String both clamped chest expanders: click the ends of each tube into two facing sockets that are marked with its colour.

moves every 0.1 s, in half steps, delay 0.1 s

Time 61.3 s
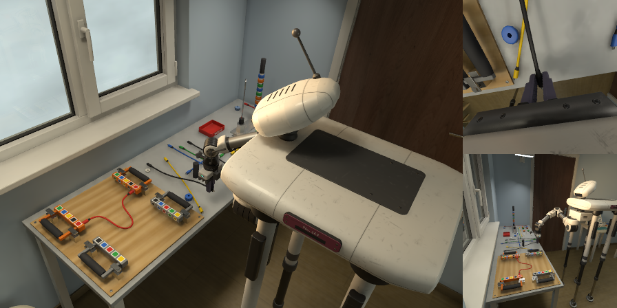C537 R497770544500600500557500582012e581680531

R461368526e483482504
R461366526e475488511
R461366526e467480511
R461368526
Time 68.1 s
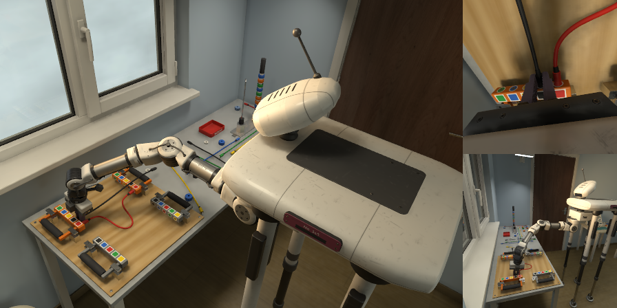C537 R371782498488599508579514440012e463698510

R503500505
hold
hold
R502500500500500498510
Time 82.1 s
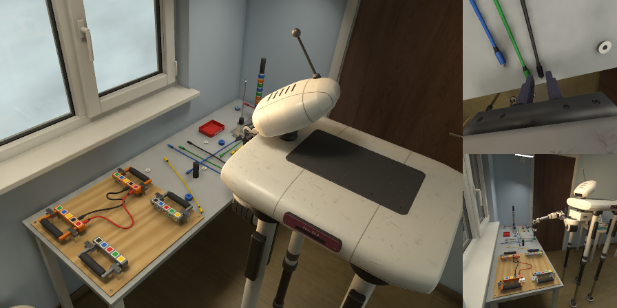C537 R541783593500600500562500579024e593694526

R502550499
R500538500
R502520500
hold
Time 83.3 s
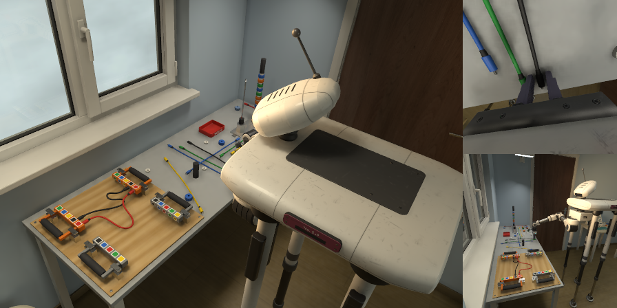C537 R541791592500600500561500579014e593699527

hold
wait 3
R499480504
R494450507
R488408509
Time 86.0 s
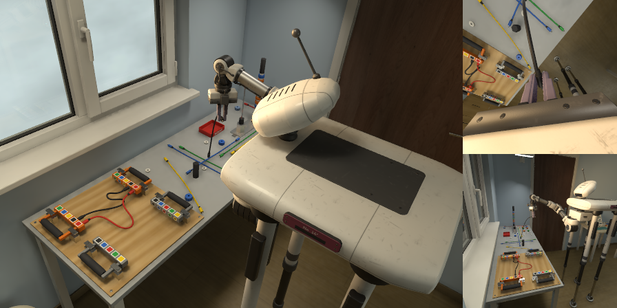C537 R504697566502600491599500517012e576669529

R421500397489562502500e483502510
R422500395491562502500e482498508
R417502397491562502500e474500513
R404500400493556504500e460490513
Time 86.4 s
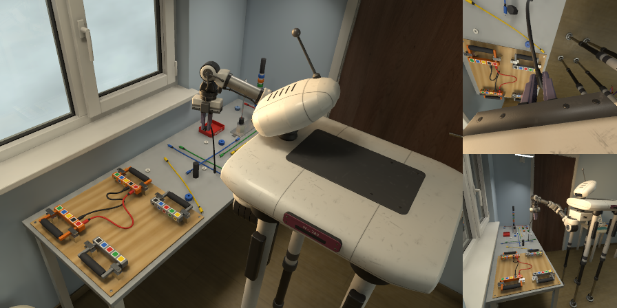C537 R489697545496599485597500474012e573669530

R390500409493548504500e434496526
R378500424495534503500e409490528
R370504439495520503500e387500533
R372506441495508503500e380508530
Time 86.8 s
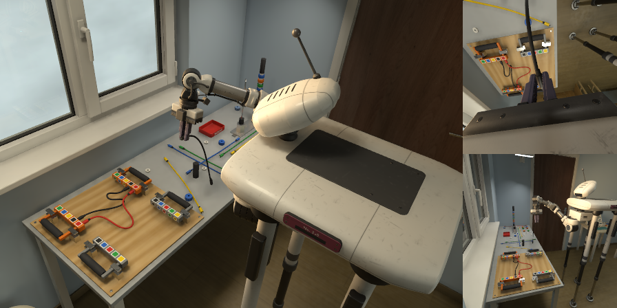C537 R465697526489598483582499443012e554667536

R378510433492502506500e388512523
R391516419489500510500e407508511
R404522410487500511500e424510507
R416532404485500513500e435520507
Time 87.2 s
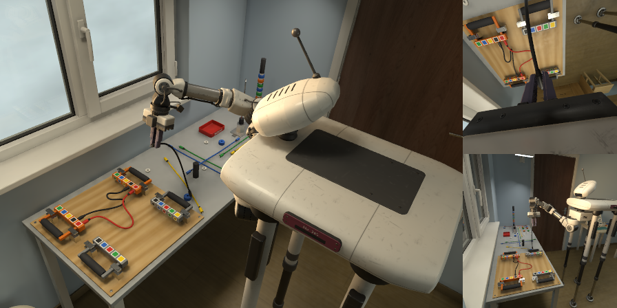C537 R444698514485597479581499441012e538668539

R421542406485500513500
R426556411485500513500
R430570420485500513500
R435586434488500509500
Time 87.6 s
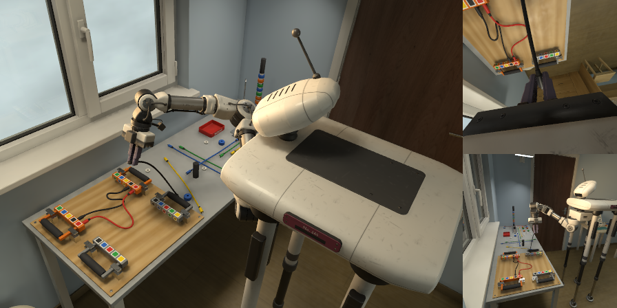C537 R427708493477592468581500441012e522674540

R439596443492500508500
R447606455e449530498
R455612465501500502500
R462620477505500497500
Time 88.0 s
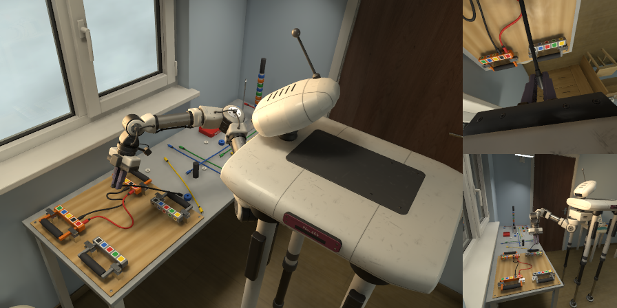C537 R416724482473589463581500441012e514679541

R467624484510500494500
R471624491520500486500
R476622496529500480500
R483612502537500474500
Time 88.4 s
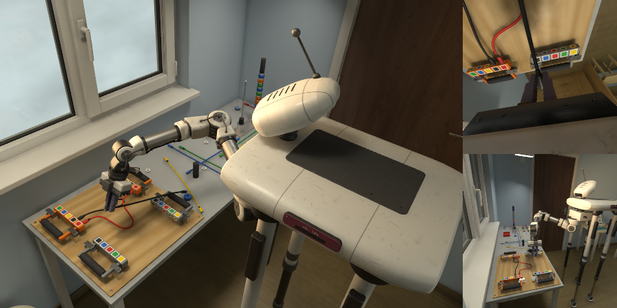C537 R408751478480594471581499441012e497684536

R490600508541500473500
R494576509536500476500
R496554507529500482500
R497528503
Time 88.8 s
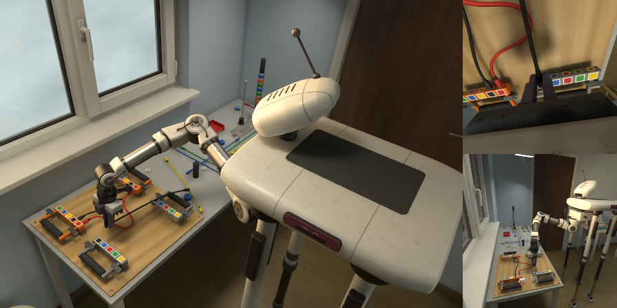C537 R406770479497600496581500441012e480684525

R500510502505500497500
hold
hold
hold
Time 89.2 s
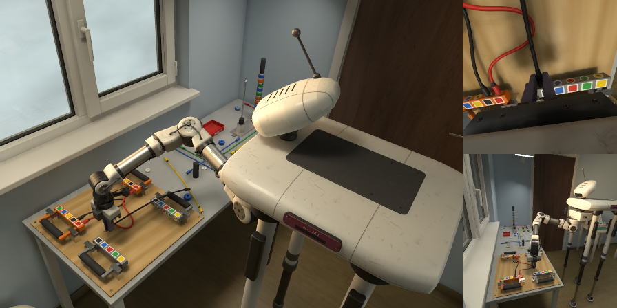C537 R406773480500600500581500441012e479684524

hold
hold
hold
hold
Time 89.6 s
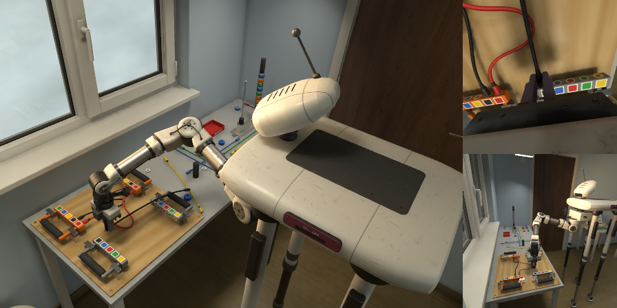C537 R406773480500600500581500441012e479684524

hold
R501520496500502500500
R501538494e490526500
R499546487
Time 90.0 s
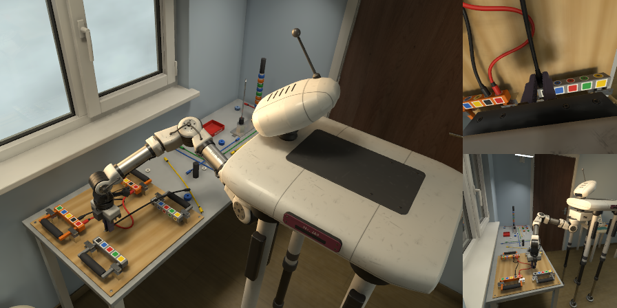C537 R406775479500600500580500441012e478686524

R493538484500502500500
R490524481
R488508483
R487500478500500502500
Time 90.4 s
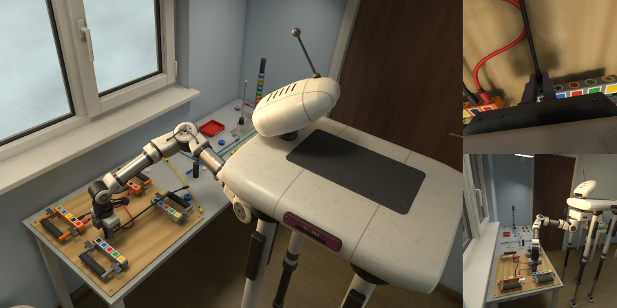C537 R405782476500600500580500440012e475690522

R484500472498500501500
R481500465495500503500
R479500460493498504500
R478500462
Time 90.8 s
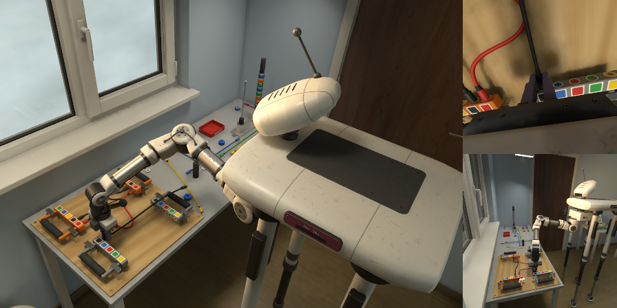C537 R404781475501600501579500439012e473690521

hold
R489500479
R494500488495500505500
R500500498497500503500
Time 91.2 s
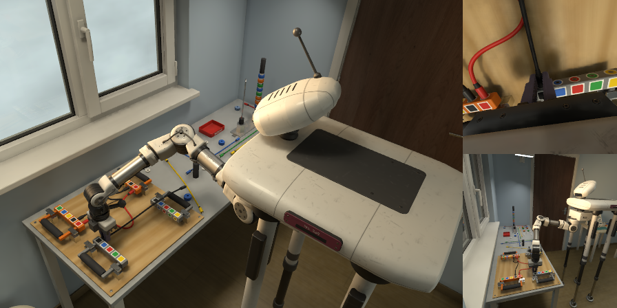C537 R403781474501600500580500439012e473690520

R503500503500498502500
R503500503
hold
R504500501
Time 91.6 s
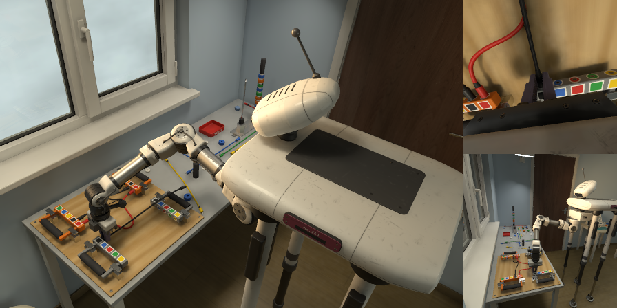C537 R403781474499600500580501440012e473690521

hold
R503500503499500498500
R505500503
hold
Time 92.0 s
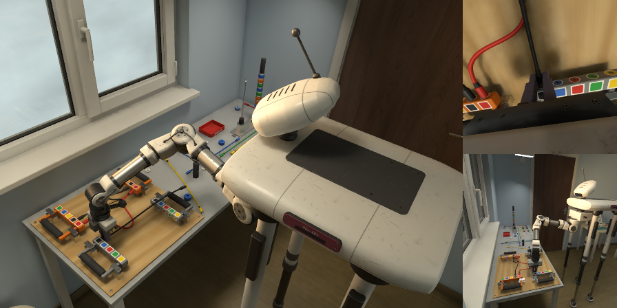C537 R403781474500600500580500440012e473690521

R500500500500500500500
hold
hold
R501500502
R500500500
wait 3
R500500500500500500510
R500500500500500500509
hold
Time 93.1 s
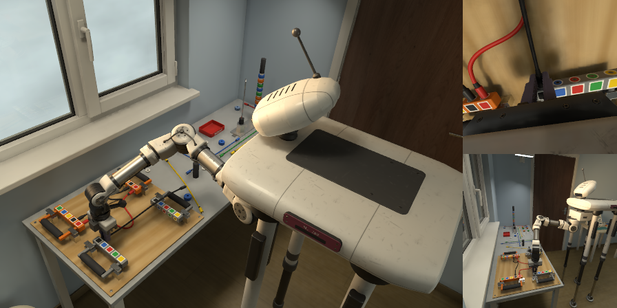C537 R403781474500600500580500440012e473690521

hold
hold
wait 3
R503478503
R508452508500500500513
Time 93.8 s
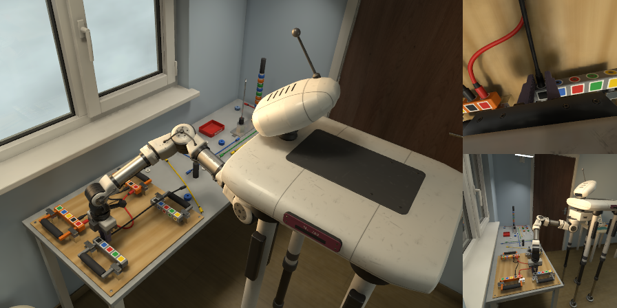C537 R403781474500600500580500440021e473690521

R524422520500502500500
R546412533498502501500
R572422554495504503500
R593446569493504503500
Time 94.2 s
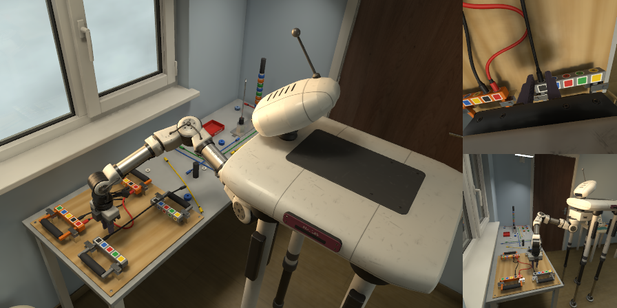C537 R410766479499600499579500439034e486679527

R605468578493506503500
R609482581493506504500
R609492581493506504500e643492548
R610500581493506504500e649528547
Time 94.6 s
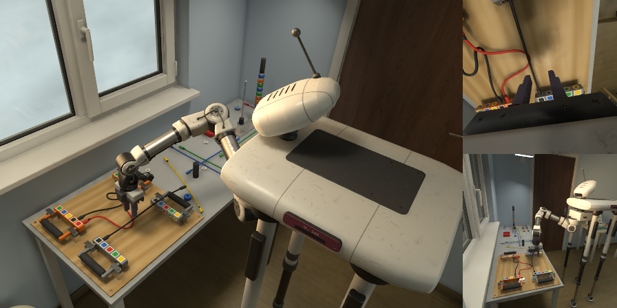C537 R431760494495600494577500436034e513673538

R610506581495506503500e651540537
R609512581495506505500
R609516579495506505500
R609522579493506504500
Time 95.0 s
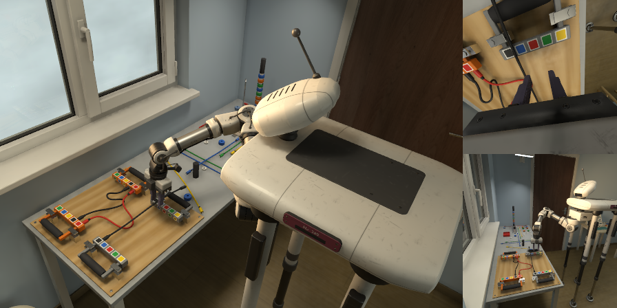C537 R452761511491599491574501433034e544679543

R607526578493504503500
R600526575493504503500
R581520560495504503500
R558514542497504503500
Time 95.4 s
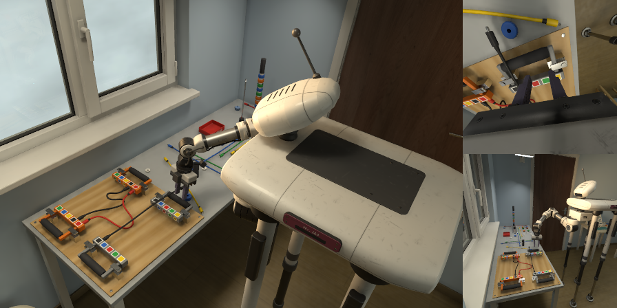C537 R471765524488598487572500431034e564682539

R530508521e531514489
hold
hold
hold
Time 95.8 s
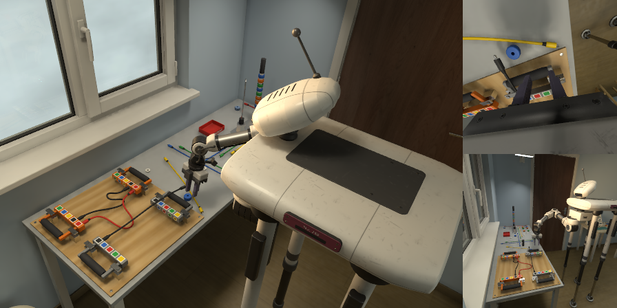C537 R478767530486598486571500430034e573685536

hold
hold
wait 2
R492506519
R481512539500498500500
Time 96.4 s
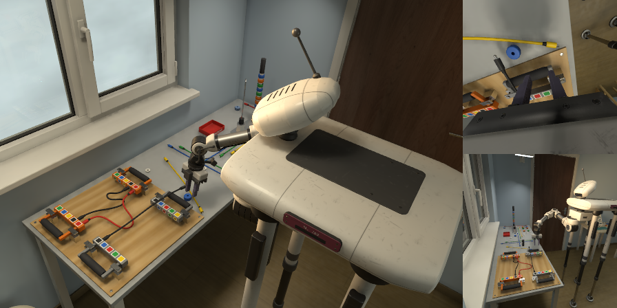C537 R478767531486598486571500430034e573685537

R467518564500496500500
R459524579500496500500
R457534578500496500500
R463542563
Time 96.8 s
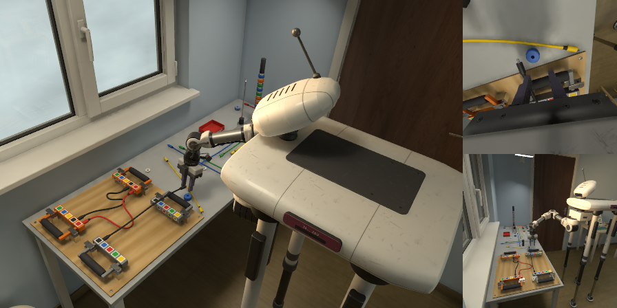C537 R471771543487598485573500431034e567689540

R475546535
R487542511
R494526499502498500500
R499510498
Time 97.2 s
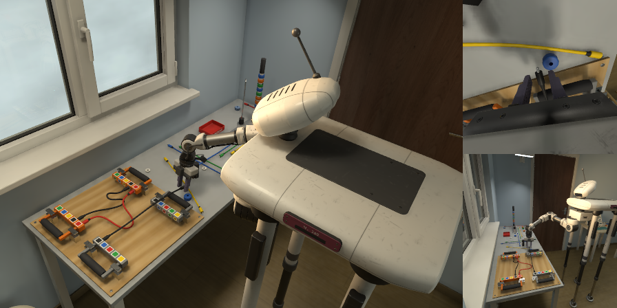C537 R467780549487598485573500432034e559696544

hold
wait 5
R500500500500500500466
hold
hold
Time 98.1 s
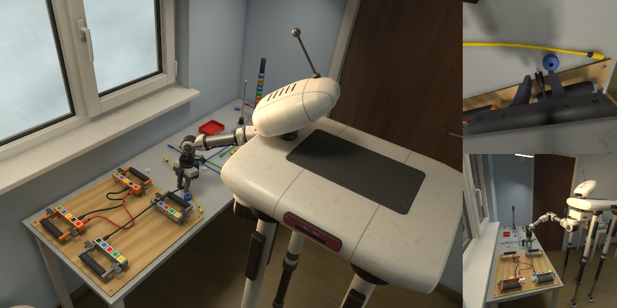C537 R467780549487598486574500433034e559696544

hold
hold
hold
hold
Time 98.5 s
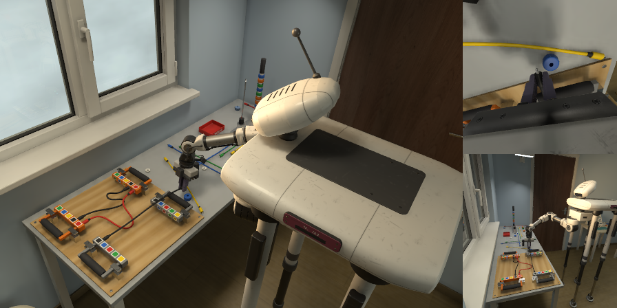C537 R467780549487598486574500433012e559696544

hold
R497490495505498495500
R490476489511494490500
R481460483518488484500
R471454475523484483500
R454460452518486486500
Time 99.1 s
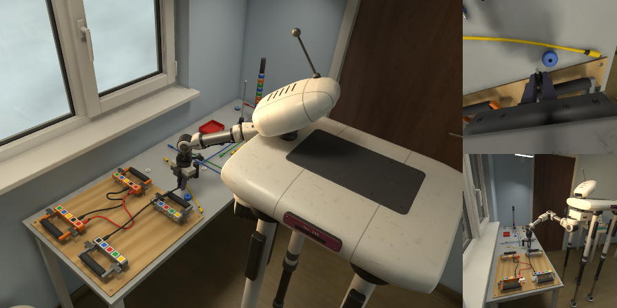C537 R464775547495600494577500437012e551687544

R435476434512492491500
R422490420505496495500e408494505
R419498417e409506503
R419500417
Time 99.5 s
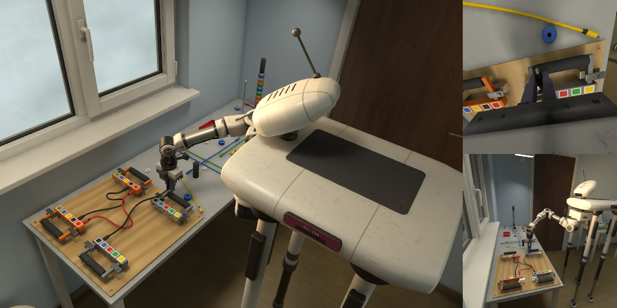C537 R452770533502600502581500441012e533684545

R421504418
R427520424
R439538436
R464552463
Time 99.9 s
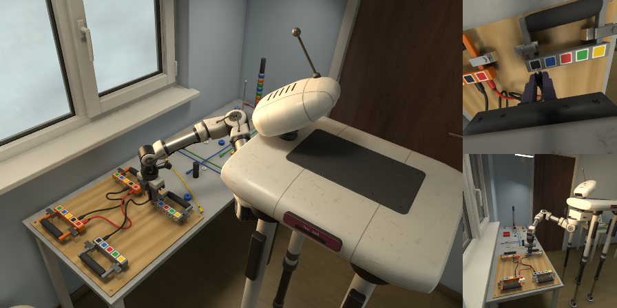C537 R437773518502600502581500441012e515687543

R485552486
R500534500
hold
R500502500
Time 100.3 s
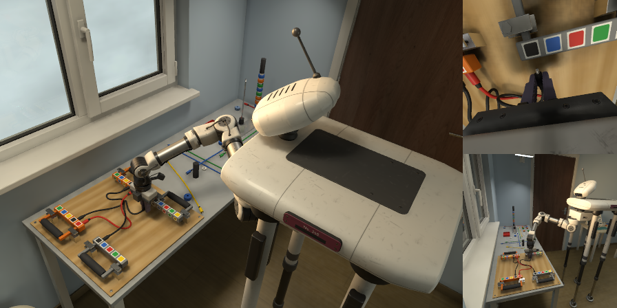C537 R433781514501600501581500441012e512691543

hold
hold
hold
hold
